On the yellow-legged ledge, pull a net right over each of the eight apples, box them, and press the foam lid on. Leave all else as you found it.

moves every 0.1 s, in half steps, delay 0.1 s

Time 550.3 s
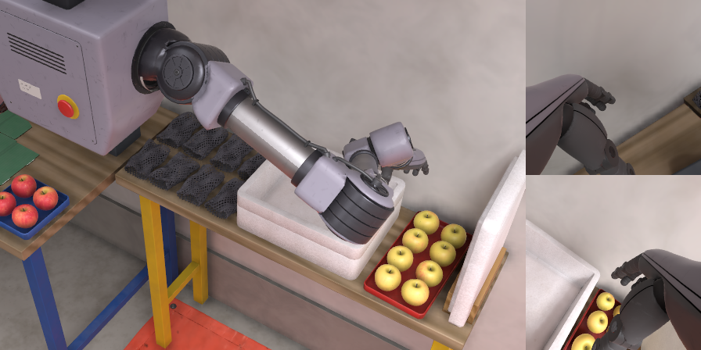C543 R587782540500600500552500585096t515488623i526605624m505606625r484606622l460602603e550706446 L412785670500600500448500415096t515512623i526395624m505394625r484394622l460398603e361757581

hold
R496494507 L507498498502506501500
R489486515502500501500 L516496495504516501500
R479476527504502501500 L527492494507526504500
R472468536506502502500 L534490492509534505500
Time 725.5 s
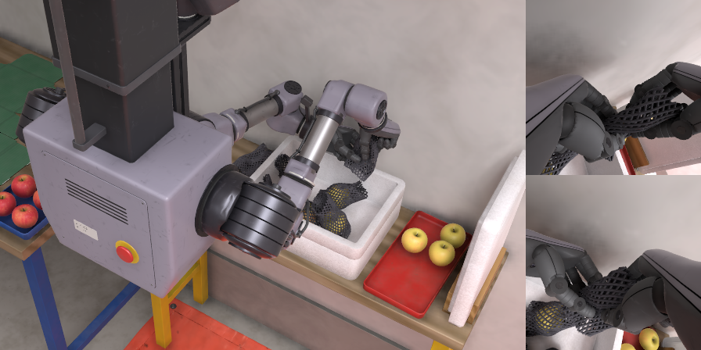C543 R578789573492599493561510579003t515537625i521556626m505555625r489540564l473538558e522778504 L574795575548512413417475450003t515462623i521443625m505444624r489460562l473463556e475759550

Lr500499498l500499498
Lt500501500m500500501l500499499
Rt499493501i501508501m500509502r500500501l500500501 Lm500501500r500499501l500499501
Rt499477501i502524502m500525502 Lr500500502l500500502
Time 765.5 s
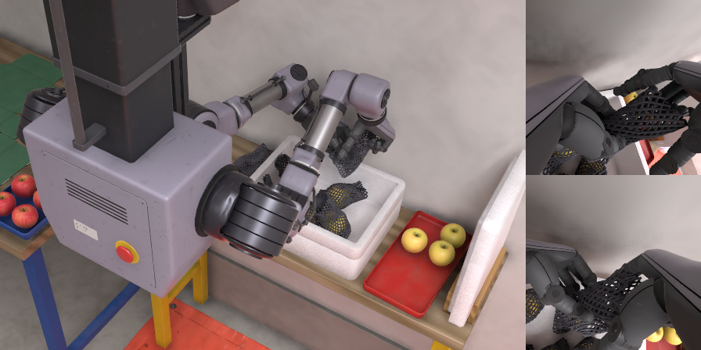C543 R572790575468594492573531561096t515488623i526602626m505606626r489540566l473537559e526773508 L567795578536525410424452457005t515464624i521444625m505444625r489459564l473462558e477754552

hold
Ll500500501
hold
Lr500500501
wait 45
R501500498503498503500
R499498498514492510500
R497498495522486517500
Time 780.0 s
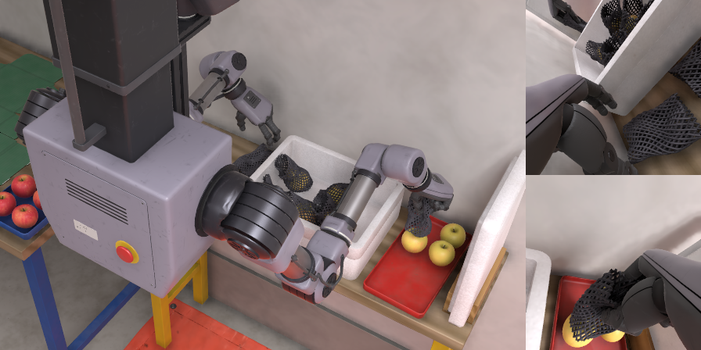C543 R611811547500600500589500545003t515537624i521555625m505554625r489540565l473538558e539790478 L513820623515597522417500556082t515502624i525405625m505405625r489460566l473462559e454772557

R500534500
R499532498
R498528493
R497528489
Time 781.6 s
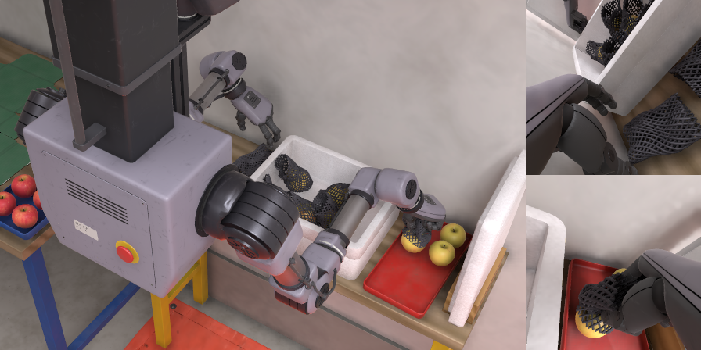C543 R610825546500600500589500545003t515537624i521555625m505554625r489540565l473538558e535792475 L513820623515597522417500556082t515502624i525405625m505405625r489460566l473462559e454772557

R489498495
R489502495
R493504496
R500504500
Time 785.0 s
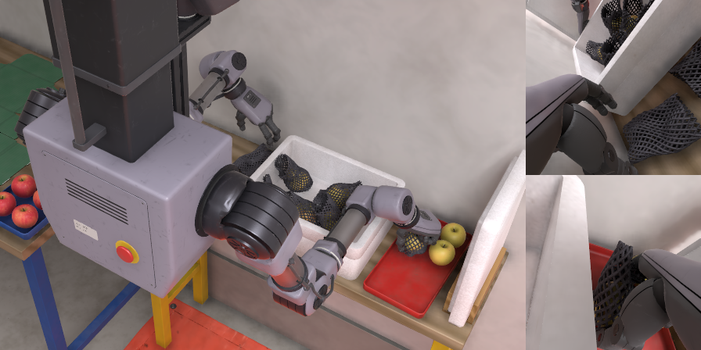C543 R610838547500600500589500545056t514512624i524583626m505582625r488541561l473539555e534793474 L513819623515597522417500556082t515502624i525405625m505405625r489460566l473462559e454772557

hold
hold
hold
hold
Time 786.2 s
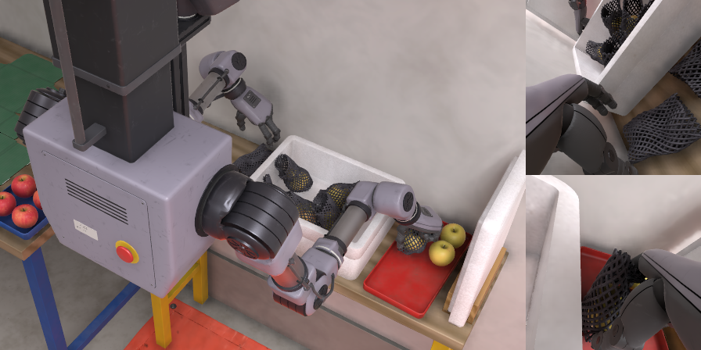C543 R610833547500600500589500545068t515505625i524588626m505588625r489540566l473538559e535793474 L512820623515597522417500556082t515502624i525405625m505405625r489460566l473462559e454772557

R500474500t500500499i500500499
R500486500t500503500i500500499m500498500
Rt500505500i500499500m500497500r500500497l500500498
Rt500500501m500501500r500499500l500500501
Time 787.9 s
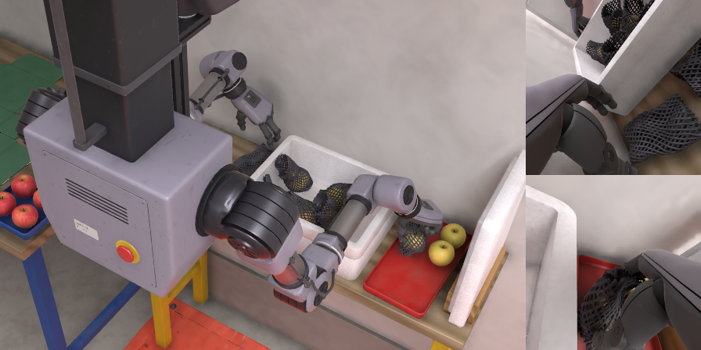C543 R610832548501600500589499545056t514508624i523579625m505579625r489540564l473538557e534792476 L513819623515597522417500556082t515502624i525405625m505405625r489460566l473462559e454772557

R494534494r500500497l500500498
R493528496r500500497l500500498
Rr500500497l500500498
R496510499r500501497l500500498
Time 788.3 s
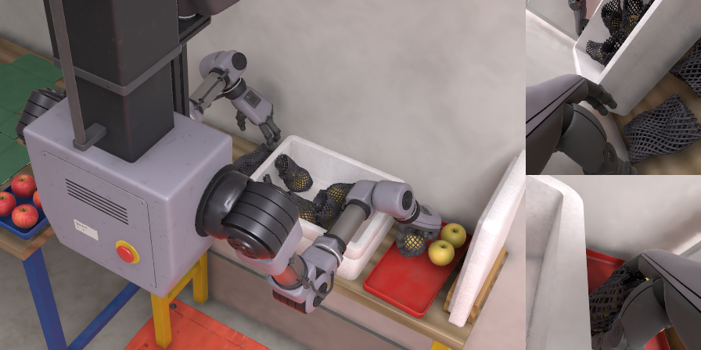C543 R610836548501600500589499545059t514507624i524582625m505580625r489540560l473538555e534793475 L513820623515597522417500556082t515502624i525405625m505405625r489460566l473462559e454772557

Rl500501498
Rr500501499
Rr500501499
Rt501514500i499492500m500494499l500501499
Rt501516500i499491500m500493499r500501499
Rr500501499l500501499
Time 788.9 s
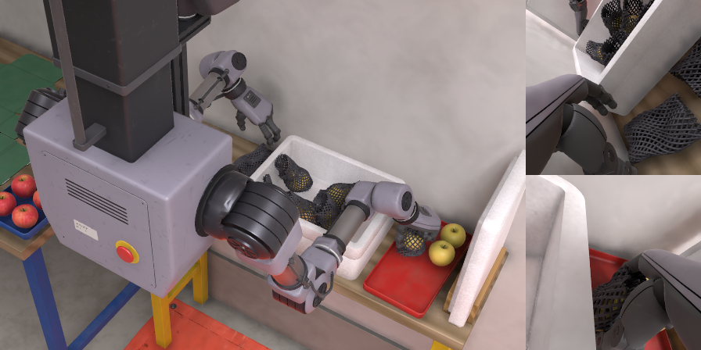C543 R610836548501600500589499545059t514507624i524582625m505579625r488542557l473539552e534793475 L513819623515597522417500556082t515502624i525405625m505405625r489460566l473462559e454772557

Rt501517499l500501499
R498500499
R498496499r500500499
R498488499
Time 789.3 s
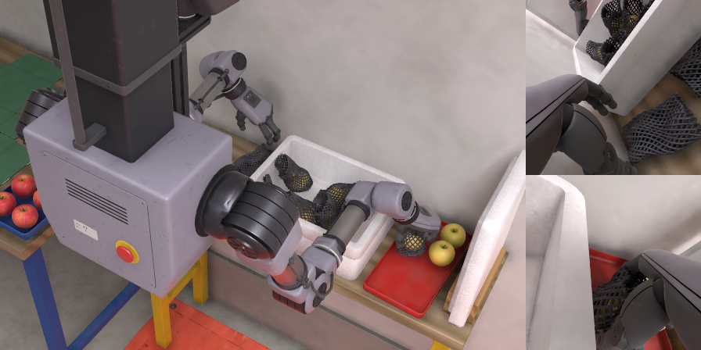C543 R609836548500600500589500545058t514508624i524582626m505580626r488543556l472540551e534793475 L512819623515597522417500556082t515502624i525405625m505405625r489460566l473462559e454772557

R498472499
R500456500m500492498
R500438500
R499426502 L502502501500502500500
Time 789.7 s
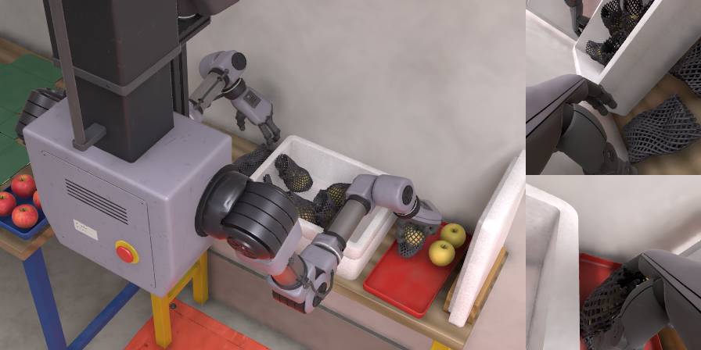C543 R609830548500600500589500545058t514508624i524581626m505580625r488543556l472540551e534793475 L512820623515597522417500556082t515502624i525405625m505405625r489460566l473462559e454772557

R496418505500492500500 L502508499503506497500
R490418512498482499500 L505516497506512494500
R481418515498472499500 L508528494511522491500
R475424520496466499500 L510534495514528490500
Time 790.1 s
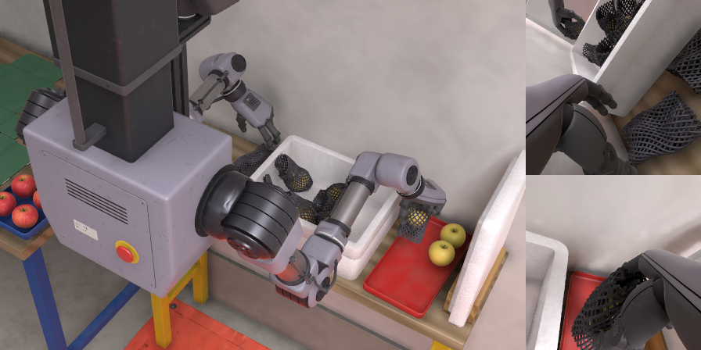C543 R607811549501600499584500555058t514508624i524581626m505579625r488543556l472540551e536791479 L514823622520595524423500563082t515502624i525405625m505405625r489460566l473462559e453772557

R475426522499462498500 L509536497512524489500
R475428522499462498500 L505538497509514492500
R468442524498462499500 L502536499505506497500
R456456528499462502500 L502536499
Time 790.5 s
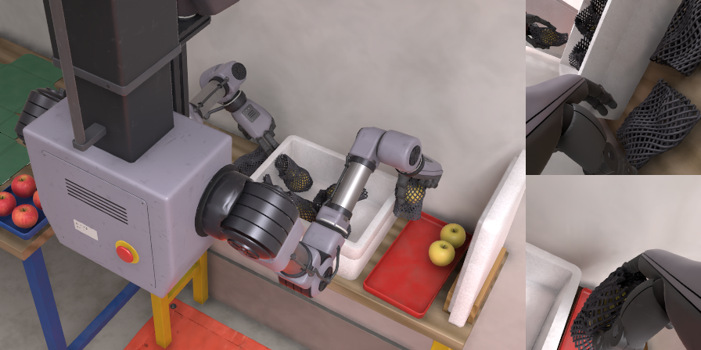C543 R601797554503600498566499575058t514508624i524581626m505579625r488543556l472540551e537788484 L515830622528592527431500572082t515502624i525405625m505405625r489460566l473462559e453771558

R444472533501462502500 L502534501
R436488537501462504500 L500532500
R430498539501462504500 L498526499
R430500539501464504500 L498520499
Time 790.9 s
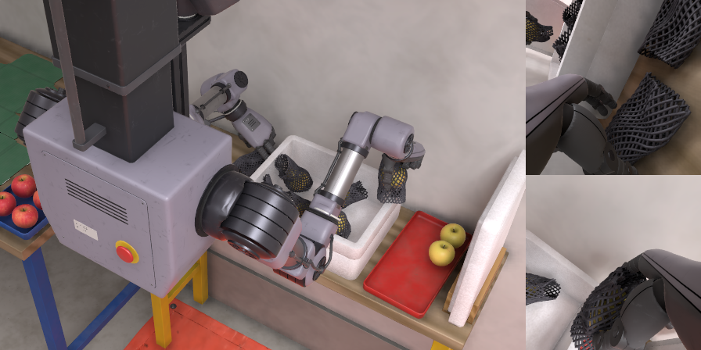C543 R589794561502600499544500590058t514508624i524581626m505579625r488543556l472540551e532786489 L515837622528592527431500572082t515502624i525405625m505405625r489460566l473462559e454769560

R440502532501470502500 L499510502
R458502523501478502500
R478502512499486502500
hold
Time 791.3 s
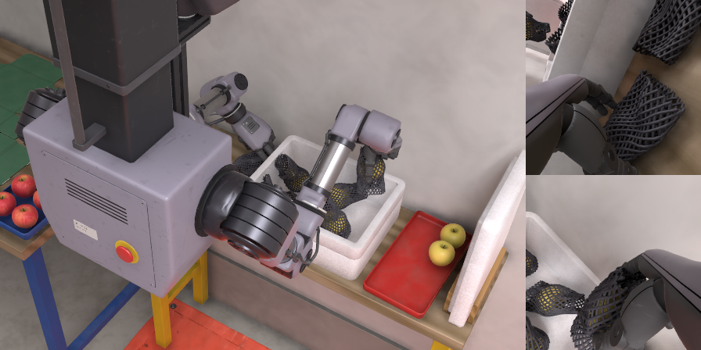C543 R579794566500600500528500596058t514508624i524581626m505579625r488543556l472540551e527786492 L515838622528592527431500572082t515502624i525405625m505405625r489460566l473462559e455768560

hold
R500500500
R498502499 Lt500499500i500503500m500502500
R498520499 Lt500495500i499506500m500505500
R501542498500502500500 Lt500492500i499509500m500508500
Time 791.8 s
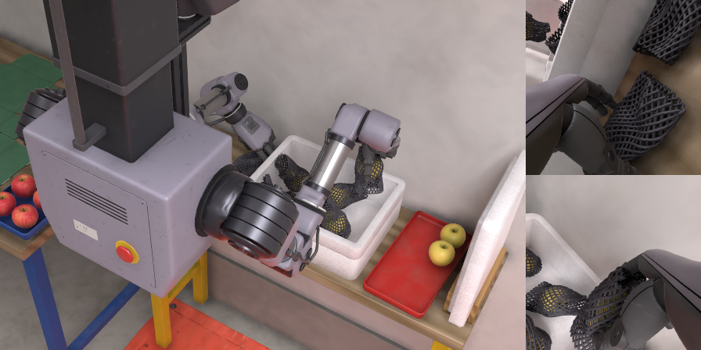C543 R579794567500600500527500596058t514508624i524581626m505579625r488543556l472540551e527786492 L515838622528592527431500572082t515502624i525405625m505405625r489460566l473462559e455768560

R501574498 Lt500490500i499510500m500510500
R501596498 Lt500489500i499510500m500511500
R498606499 Lt500489500i499511500m500511500
R500602500 Lt500490500i499511500m500511500
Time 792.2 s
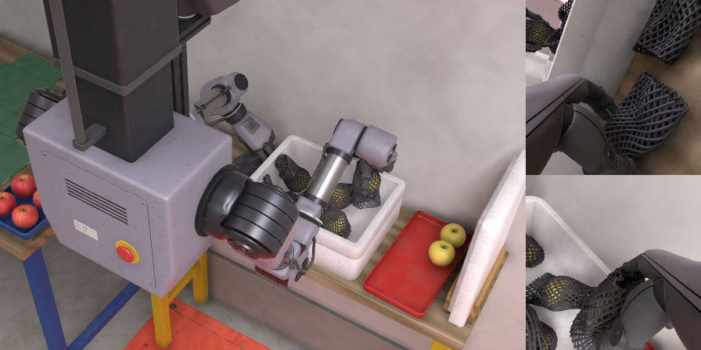C543 R579811566500600499528501596058t514508624i524581626m505579625r488543556l472540551e524790486 L515838622528592527431500572056t515489625i524419625m505418625r489460566l473462559e455768560

R500578500 Lt500490500i499511500m500511500
R500550500 Lt500491500i499511500m500511500
R500534500 Lt500490500i499511500m500511500
R500532500 Lt500489500i500505500m500506500
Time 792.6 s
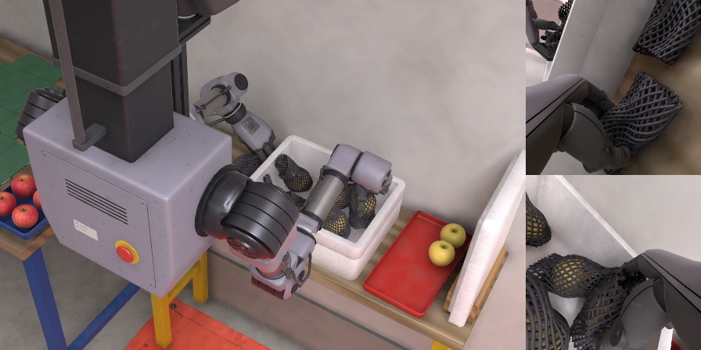C543 R579824566500600499528501596058t514508624i524581626m505579625r488543556l472540551e523792483 L515838622528592527431500572033t515479625i522431625m505431626r489460566l473462559e455768560

R500526500 Lt500490500i500505500m500506500
R500520500 Lt500495500i500504500
Li500501499m500502499
Lt501494498i500504499m500504498r500500499
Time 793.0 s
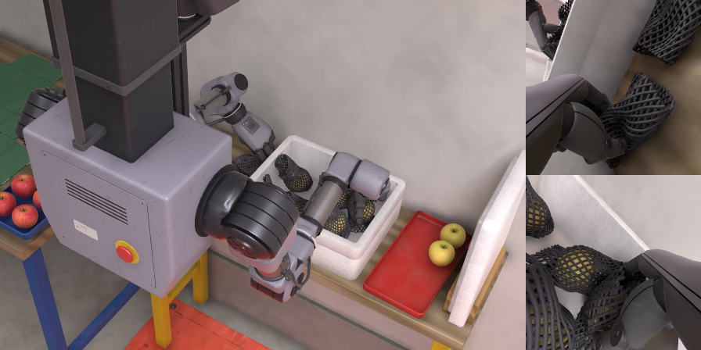C543 R579830566500600500528500596058t514508624i524581626m505579625r488543556l472540551e523792482 L515838622528592527431500572014t515468625i522439625m505440626r489460566l473462559e455768560

Lt501489497i500505499m500505498r500500497l500500497
Lt501489497i499506499m500506499
R500500500 Lm500504499r500500497
Lt501497499m500502499r500500497l500500498
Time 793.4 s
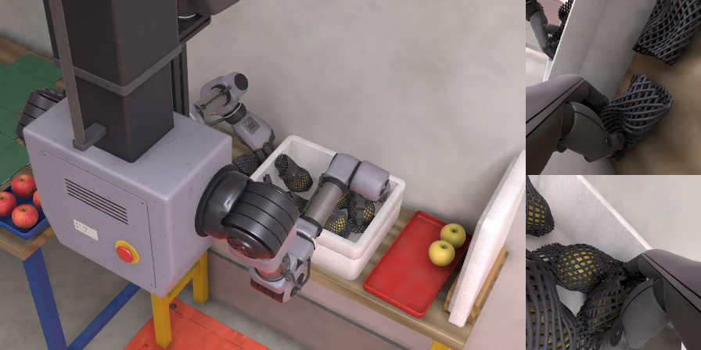C543 R579830566500600500528500596058t514508624i524581626m505579625r488543556l472540551e523792482 L515838622528592527431500572003t515461623i521443625m505444624r489460564l473462557e455768560

Rt501512500i500495500m500496500r500500502l500500501 Lt500498500i500502500m500501500r500500497l500500498
R500498500t501502500i500504500m500506500r500499505l500499504 Lt500499500i500501500r500500497l500500498
R500494500t501493500i501511500m500513500r500497509l501498506 L500488500t500501500r500499498l500499498
R500492500t501491500i501511500m500514500l500499505 L500472500m500501500r500499500l500499500
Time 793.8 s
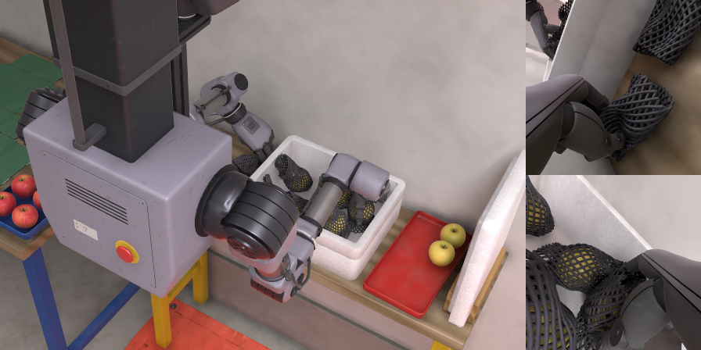C543 R579830566500600500528500596061t514508624i524585626m505583626r488542559l472539554e523792482 L515838622528592527431500572003t515462624i521443625m505444625r489460560l473462554e454768560

R500486500t501491500i501509500m500511500r500499505l500499504 L502456499496498501500r500499501
R500478500t500496500i500503500m500504500l500499503 L504444499489494503500r500500502l500500502
R500452500t500499500 L509438497480486504500m500499500r500500502l500501502
R501424502t500501500m500499500 L512438493473480506500r500501502l500501502
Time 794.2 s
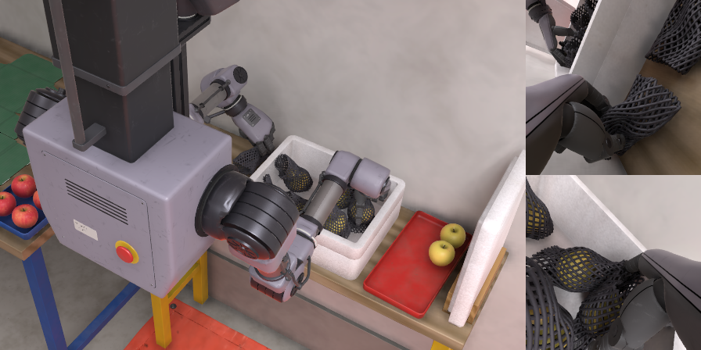C543 R579826566500600500528500596082t515498624i525595626m505595626r489540566l473538559e523792483 L516828622526594524429502570004t515463623i521443625m505444625r489459561l473461555e454769559

R502402501 L514444488469476507500t500500501r500500502
R502394501 L517446486469476507500i500499500r500500502l500500501
R501388504498508506500 L518450482469476507500l500500501
R505386510499518510500 L519454479467478507500
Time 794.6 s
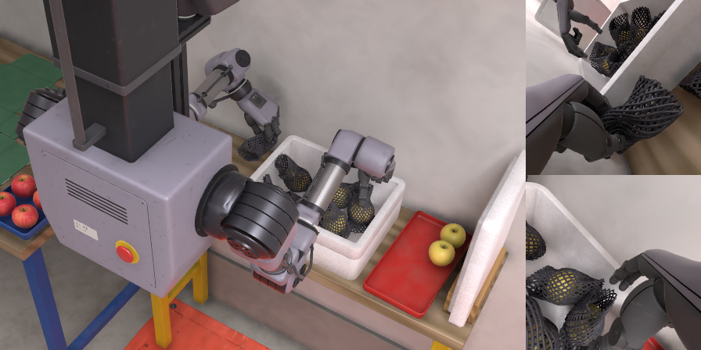C543 R579807566500600500529500596080t515499624i525594626m505595626r489540566l473537560e525788489 L519817618519598507418512556005t515463624i521443625m505443625r489459563l473462557e456767560

R510382516498528514500 L520454475467476507500i500501500l500500501
R511384518497530516500 L521456471467476507500
R509386517497532518500 L523466465466478508500r500500501
R509390517497530516500 L528474463466480508500m500501500
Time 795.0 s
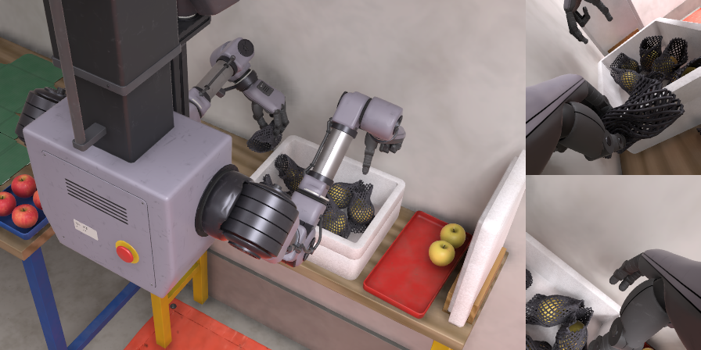C543 R580783569490600500546505589080t515499624i525594626m505595626r489540566l473537560e531778501 L522808612514598487409518538005t515463625i521443625m505443625r489459564l473462558e458766560

R508402515496528513500 L537478461467478507500
R507424511497520510500 L541484460467478507500
R503460505498512506500 L542486458467478507500
R499484502 L544486459467478507500
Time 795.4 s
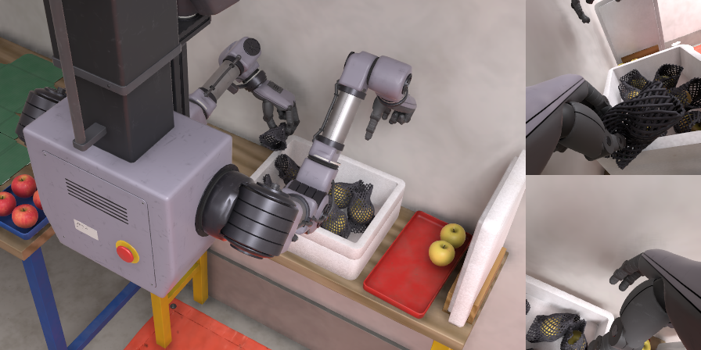C543 R582764572481598501560511579080t515499624i525594626m505595626r489540566l473537560e536768509 L530804603512593465404520519005t515463625i521443625m505444625r489459565l473462558e462765557

L545486462467478507500
R500500500 L547486462467478507500
L548486460467476507500
L546488460467476505500
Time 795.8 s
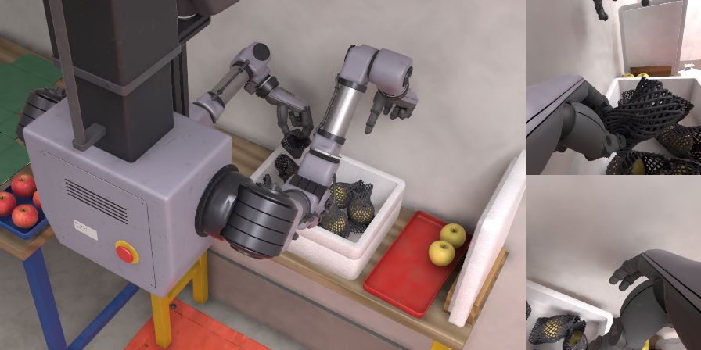C543 R581764572481598501561511578080t515499624i525594626m505595626r489540566l473537560e536767510 L538800596514585449402517501005t515463625i521443625m505444625r489459565l473462558e465765555

L541492460467476505500
L541494460465478504500
L539496462467478505500
L538496464467478505500
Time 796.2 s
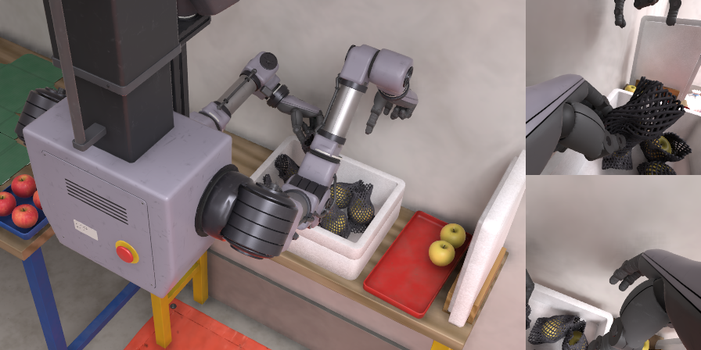C543 R582764572481598500561511578080t515499624i525594626m505595626r489540566l473537560e536768510 L548798586522569431403510479005t515463625i521443625m505444625r489459565l473462558e468768549

L537500467465478504500
L535500473466480502500
L531500480464482502500
L527500485463482503500
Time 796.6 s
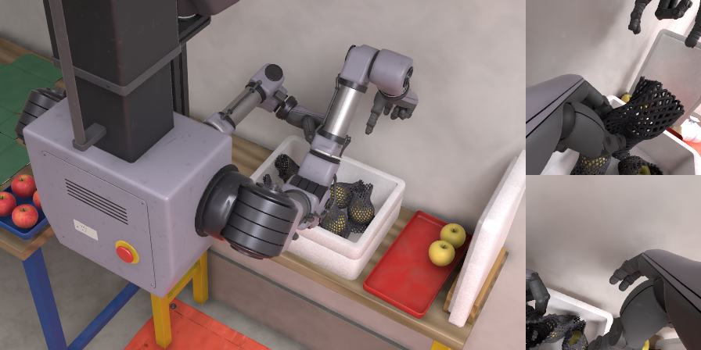C543 R582764572481598500561511578080t515499624i525594626m505595626r489540566l473537560e536768510 L555797579530554421406502465005t515463625i521443625m505444625r489459565l473462558e469770545

L526500491463484503500
L525500495463484503500
L523500499463484503500
L521502498463484503500
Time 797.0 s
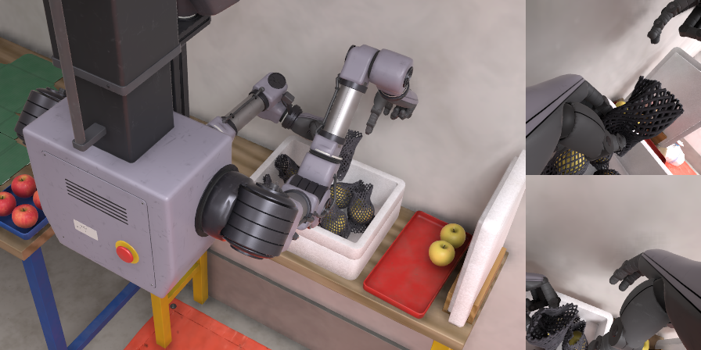C543 R582764572481598501561511578080t515499624i525594626m505595626r489540566l473537560e536768510 L562796577540531413412487455005t515463625i521443625m505444625r489459565l473462558e470769545

L519502500468486503500
L514500502474488503500
L509500505483492501500
hold
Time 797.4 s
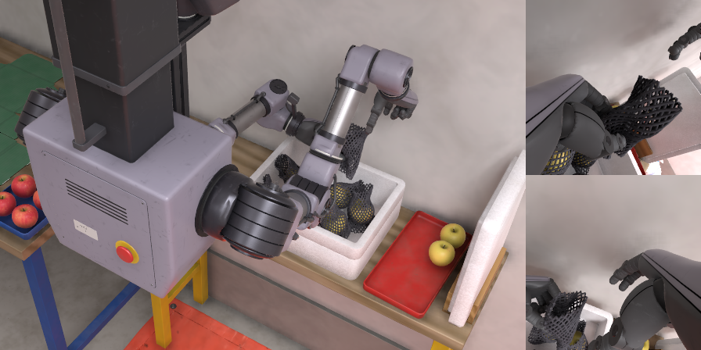C543 R582764572481598501561511578080t515499624i525594626m505595626r489540566l473537560e536768510 L565795577547514413416476451005t515463625i521443625m505444625r489459565l473462558e470769546

hold
L500498500
hold
Rt500498500i500502500m500502500
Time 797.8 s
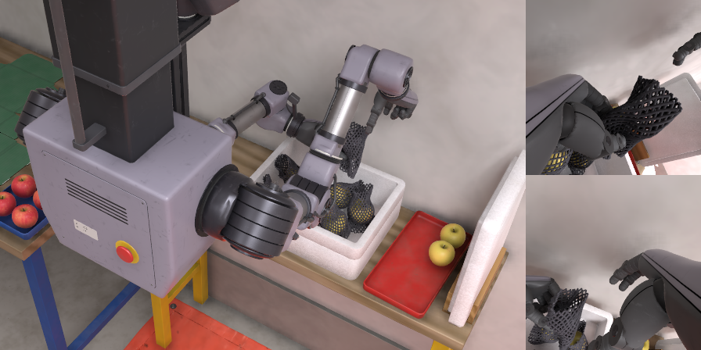C543 R582764572481598501561511578080t515499624i525594626m505595626r489540566l473537560e536768510 L566795577548511413417474451005t515463625i521443625m505444625r489459565l473462558e470768546

R498508499502500501500t500494500i500505500m500505500 L511502499509502499500
R496516499506500502500t500492500i501507500m500508500 L525502499518502497500
R492530498508500502500t500491499i501508499m500510500 L536502498524504497500
R492540500510502503500 L536504498524504497500
